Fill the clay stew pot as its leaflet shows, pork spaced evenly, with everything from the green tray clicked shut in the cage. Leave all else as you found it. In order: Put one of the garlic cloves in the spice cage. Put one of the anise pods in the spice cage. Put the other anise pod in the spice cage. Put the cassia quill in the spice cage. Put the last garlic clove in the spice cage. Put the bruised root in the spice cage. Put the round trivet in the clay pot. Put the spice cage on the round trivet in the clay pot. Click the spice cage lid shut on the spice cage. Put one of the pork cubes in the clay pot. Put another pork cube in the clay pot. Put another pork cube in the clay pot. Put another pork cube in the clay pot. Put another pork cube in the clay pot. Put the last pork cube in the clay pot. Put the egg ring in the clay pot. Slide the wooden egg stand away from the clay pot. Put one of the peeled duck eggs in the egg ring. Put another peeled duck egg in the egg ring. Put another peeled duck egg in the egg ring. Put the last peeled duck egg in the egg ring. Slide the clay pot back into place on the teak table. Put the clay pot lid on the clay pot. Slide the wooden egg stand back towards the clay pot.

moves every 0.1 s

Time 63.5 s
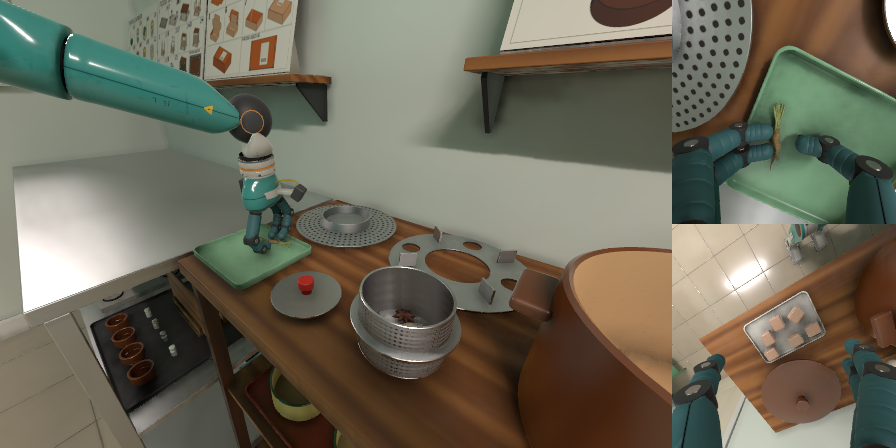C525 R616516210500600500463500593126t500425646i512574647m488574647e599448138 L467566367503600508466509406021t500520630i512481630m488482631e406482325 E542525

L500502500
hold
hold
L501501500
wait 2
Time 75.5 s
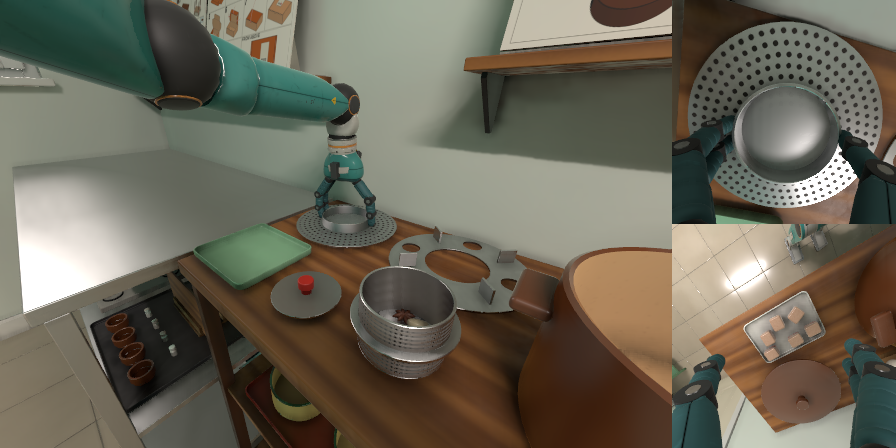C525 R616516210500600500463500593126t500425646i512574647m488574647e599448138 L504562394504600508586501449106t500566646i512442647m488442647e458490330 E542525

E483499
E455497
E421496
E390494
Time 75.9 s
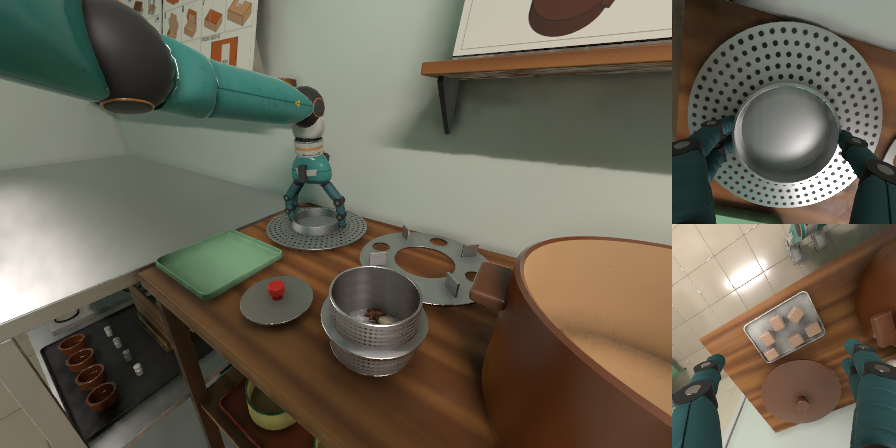C524 R617516228500600500449500586126t500425646i512574647m488574647e612448154 L479562392503600508593501462106t500566646i512442647m488442647e443490323 E533525

E369493
E363492
E370493
E392494
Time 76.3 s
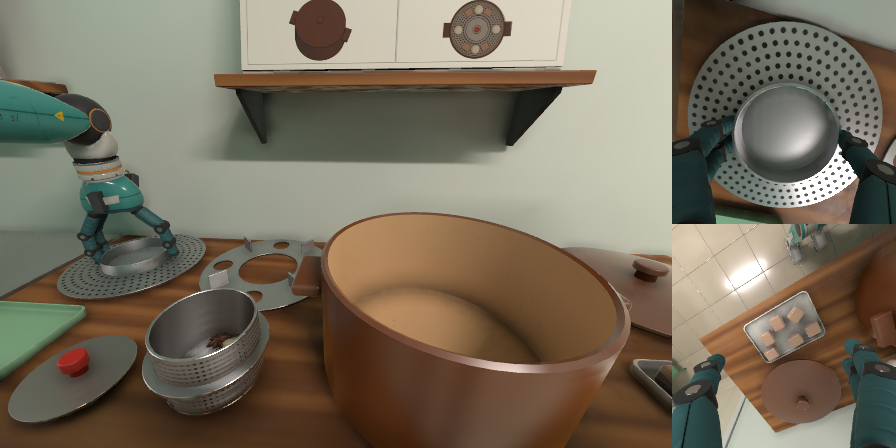C522 R599517291500600500411500545126t500425646i512574647m488574647e634449226 L394562356498600509598501518106t500566646i512442647m488442647e401491278 E501523

E426496
hold
hold
hold
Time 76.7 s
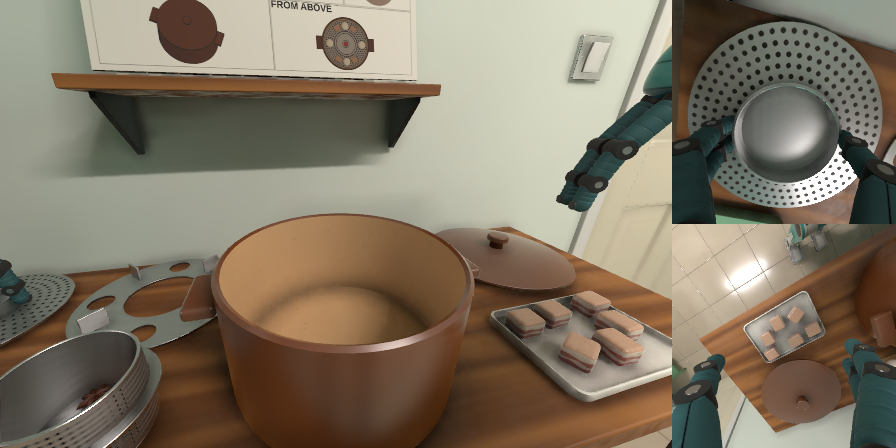C521 R580517314500600500402500522126t500425646i512574647m488574647e630449260 L365563326496600508591501542106t500566646i512442647m488442647e392491252 E486522

hold
hold
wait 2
L500490500
L501480500
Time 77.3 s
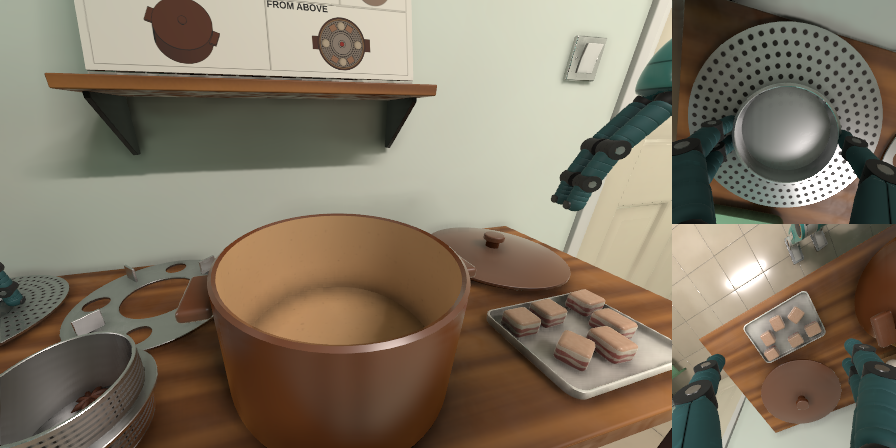C521 R580518314500600500402500521126t500425646i512574647m488574647e630449260 L365562325496600507591501542106t500566646i512442647m488442647e391491251 E486522

L504477500
L511480498
L525479495
L537475493
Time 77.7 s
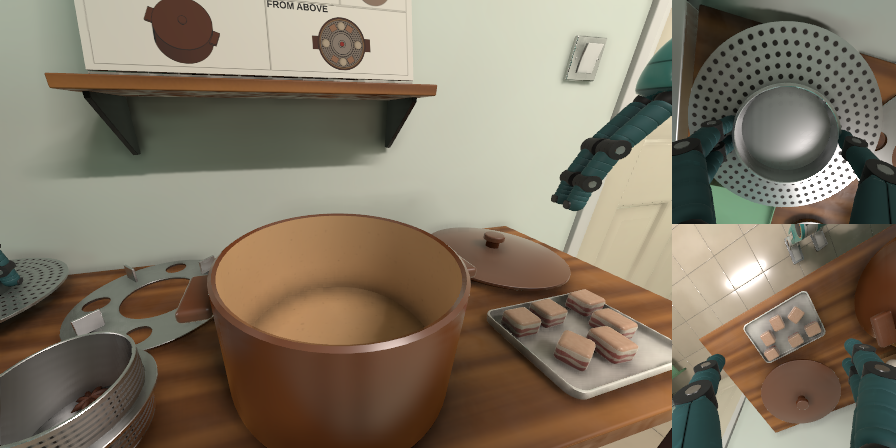C521 R580517314500600500402500521126t500425646i512574647m488574647e630449260 L370553324496600508590500543106t500566646i512442647m488442647e386488246 E486522

L548472492e490497487
L554471491
L556471491
L556472490
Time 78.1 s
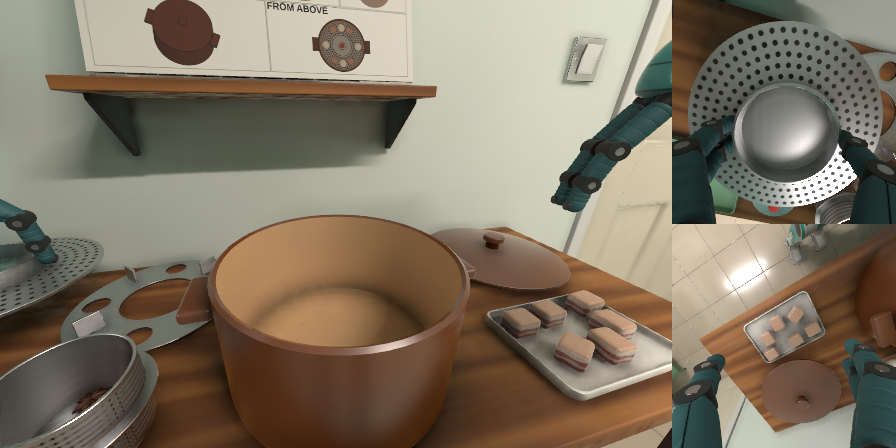C521 R580518314500600500402500521126t500425646i512574647m488574647e630449260 L392541321496600509590500543106t500566646i512442647m488442647e383486242 E486522

L556472491
L557472492499500500500
L558474492
L559475493
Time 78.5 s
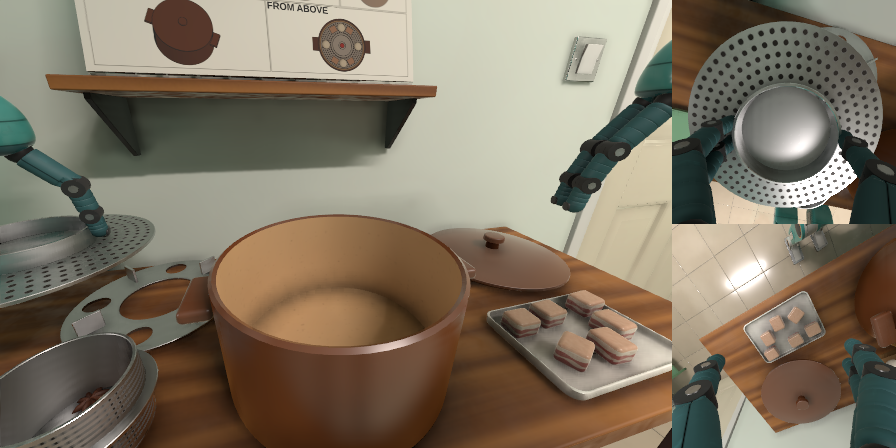C521 R580518314500600500402500521126t500425646i512574647m488574647e630449260 L417529317495600508590501543106t500566646i512442647m488442647e386483247 E486522

L559477493e517487522
L559479493e519479523
L560483494e524479525
L562485496e529479526
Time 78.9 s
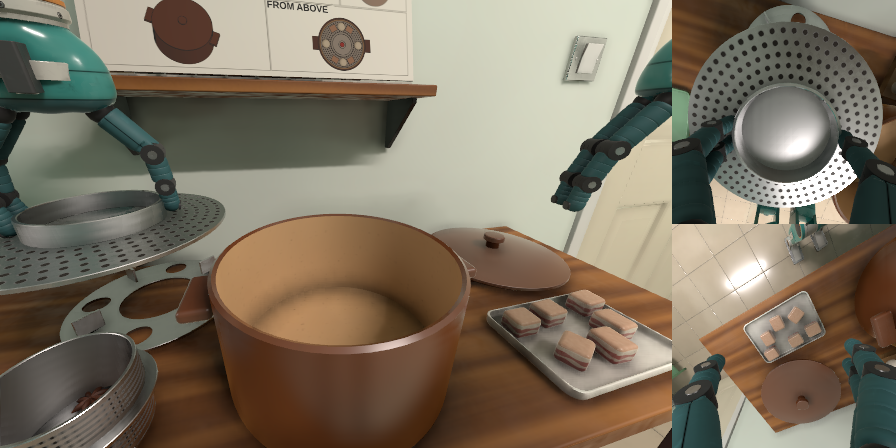C521 R580518314500600500402500521126t500425646i512574647m488574647e630449260 L443521314495600508590501543106t500566646i512442647m488442647e394476257 E486522

L562490497e534482526
L562492499e539488526
L563495501
L563498502
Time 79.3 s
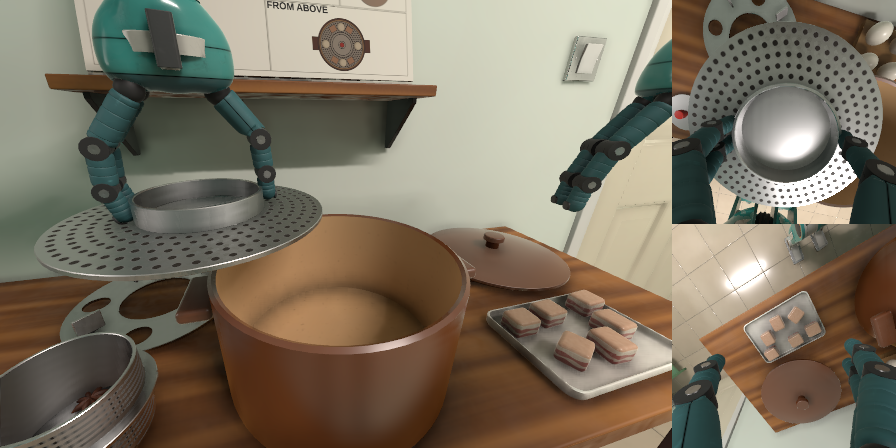C521 R580518314500600500402500521126t500425646i512574647m488574647e630449261 L470518313496600508590501543106t500566646i512442647m488442647e411471268 E486522

L561499502500501500500
L557501502
L547503502
R500500500 L537504502500500499500
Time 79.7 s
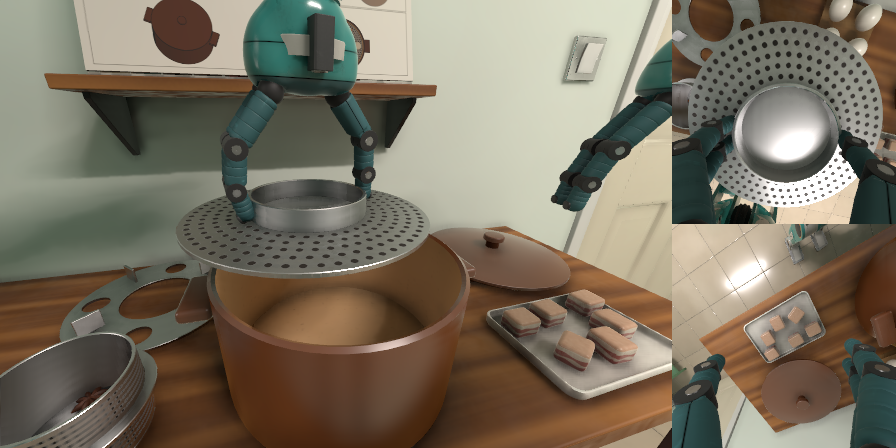C521 R580518314500600500402500521126t500425646i512574647m488574647e630449260 L494518314495600508591501542106t500566646i512442647m488442647e432470275 E486522

L523507502
L511507501
L503505500
L501501500
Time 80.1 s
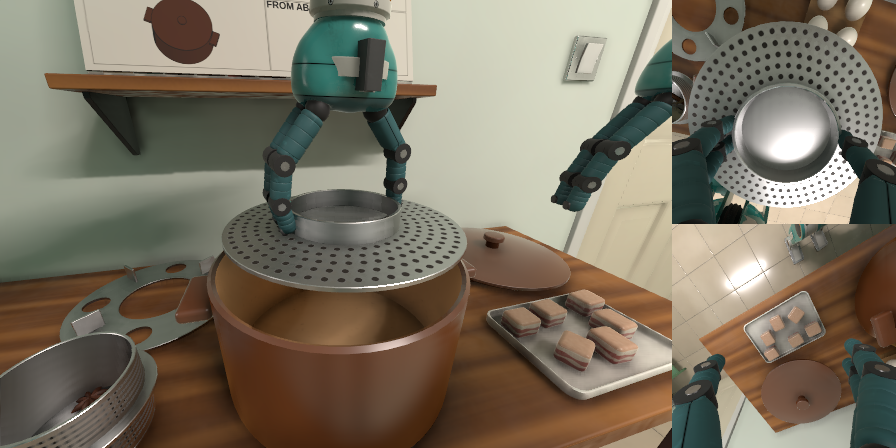C521 R580518314500600500402500521126t500425646i512574647m488574647e630449260 L500521315496600508591501543106t500566646i512442647m488442647e438471275 E486522

hold
hold
L497511500
L494524501499500499500
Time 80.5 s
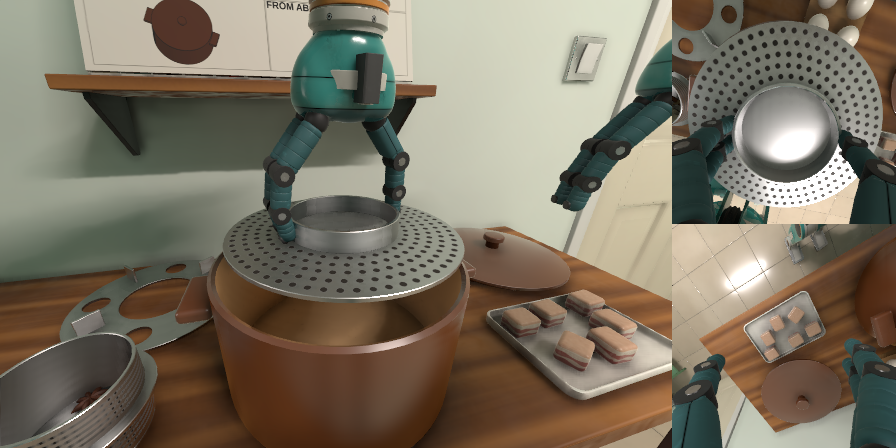C521 R580518314500600500402500521126t500425646i512574647m488574647e630449260 L500525315496600507591500542106t500566646i512442647m488442647e437472275 E486522

L495535501
L498539501
L500542500
L501541500
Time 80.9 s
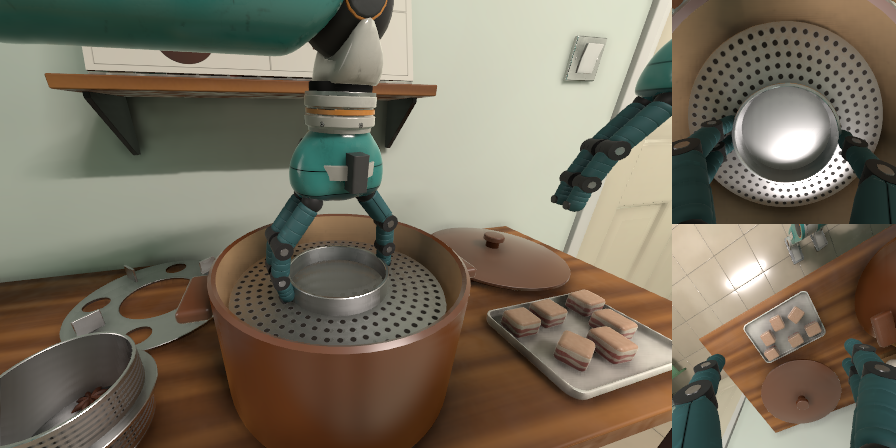C521 R580518314500600500402500521126t500425646i512574647m488574647e630449260 L499542315497600507591500542106t500566646i512442647m488442647e436481274 E486522

L501540500
L500537500
L500529500
L500520500
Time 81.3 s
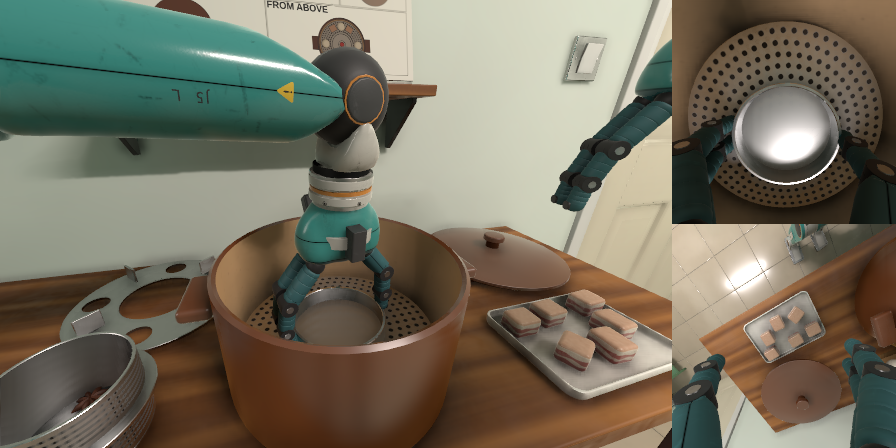C521 R580518314500600500402500521126t500425646i512574647m488574647e630449260 L499556315497600507591500542106t500566646i512442647m488442647e438489273 E486522

L500510500
hold
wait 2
L500499500
L499501500
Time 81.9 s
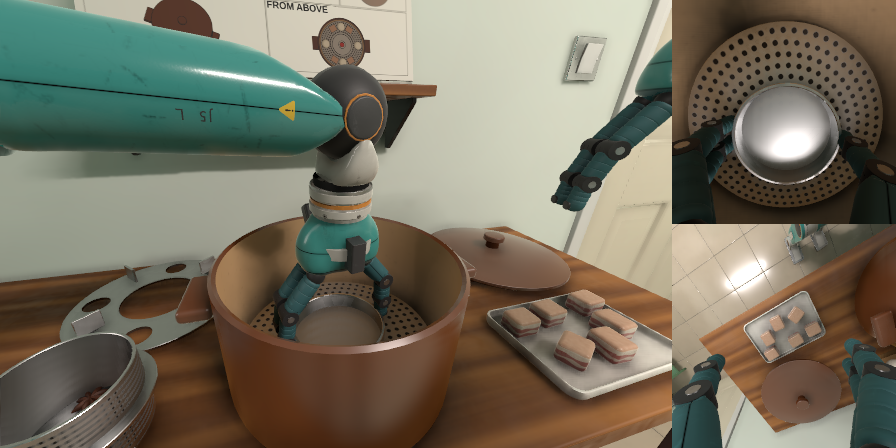C521 R580518314500600500402500521126t500425646i512574647m488574647e630449260 L499559315497600507591500542106t500566646i512442647m488442647e438491273 E486522

L499503500
L500504500
L501504500
L500504500
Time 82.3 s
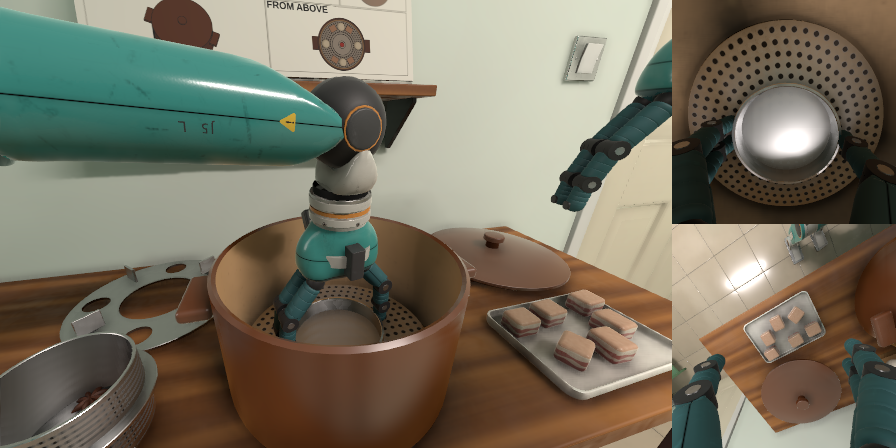C521 R580518314500600500402500521126t500425646i512574647m488574647e630449260 L499561315497600507591500542106t500566646i512442647m488442647e438492272 E486522

L500503500
L500499500
hold
hold
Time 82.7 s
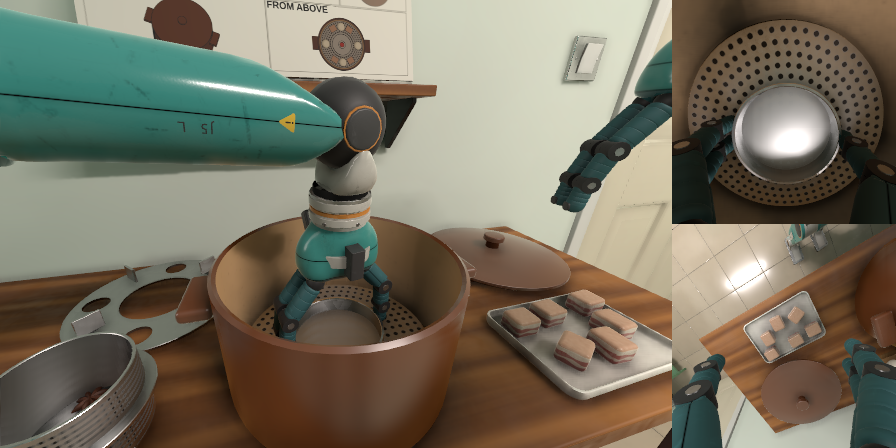C521 R580518314500600500402500521126t500425646i512574647m488574647e630449260 L499561315497600507591500542106t500566645i512442647m488442647e438492272 E486522

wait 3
L500500500t500488502i500509501m500509501
Lt500498500i500502500m500502500
Lt500501500i500499500m500499500
Lt500502500i500498500m500498500
Lt500503500i500497500m500497500
Lt500505500i500493500m500493500
Lt500507500i500489500m500489500
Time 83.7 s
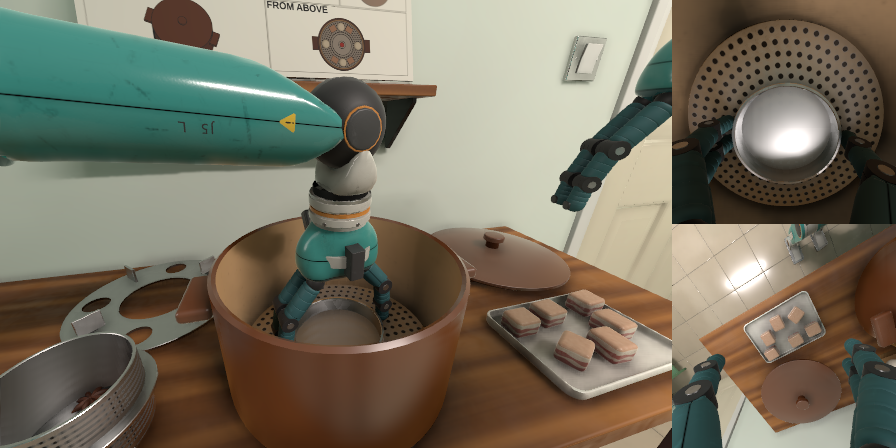C521 R580518314500600500402500521126t500425646i512574647m488574647e630449260 L499561315497600507591500542116t500571645i512438647m488437647e438492272 E486522

Lt500503501
Li500495500m500495500
hold
L500494500t500497500i500501500m500501500
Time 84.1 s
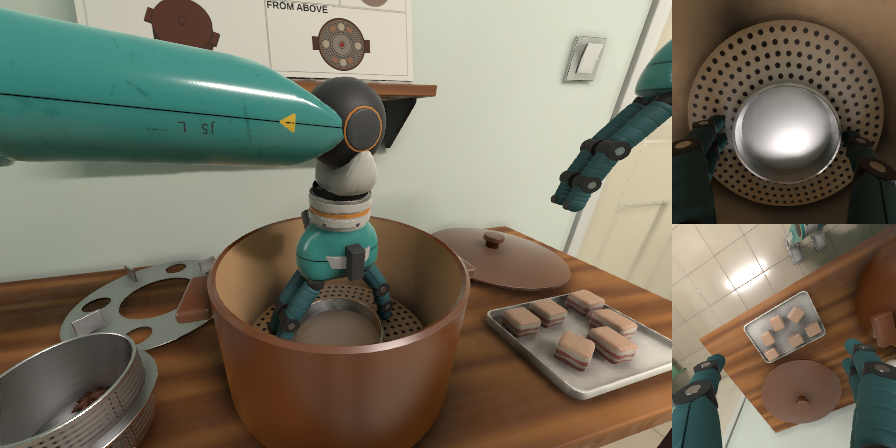C521 R580518314500600500402500521126t500425646i512574647m488574647e630449260 L499561315497600507591500542126t500574646i512428647m488428647e438492272 E486522

L500479499
L499462499
L496448498499499499500
L490441496498500499500
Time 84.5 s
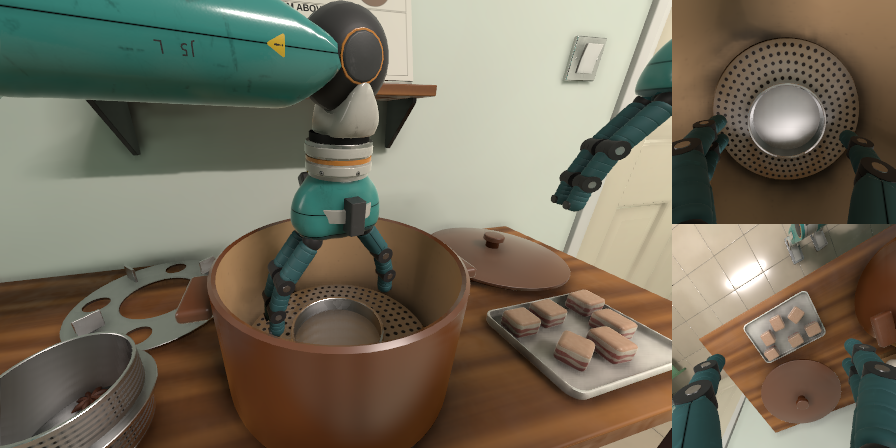C521 R580518314500600500402500521126t500425646i512574647m488574647e630449260 L498546315497600507590500543124t500571646i512430647m488430647e435484274 E486522

L480440493498500499500
L469447488497500499500
L457459483
L447474479498500500500
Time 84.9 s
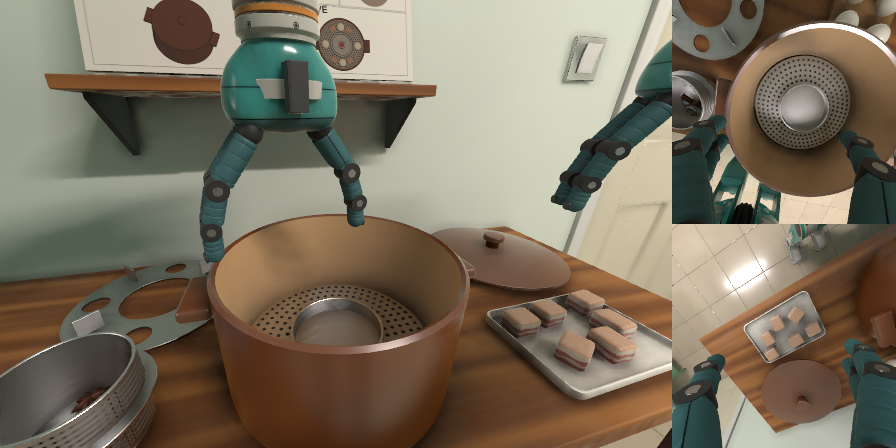C521 R580518314500600500402500521126t500425646i512574647m488574647e630449260 L486523310499600504590499543125t500571646i512430647m488430647e421473272 E486522

L442491476497500499500
L440503474
L441513474498500500500
L445520475498500500500
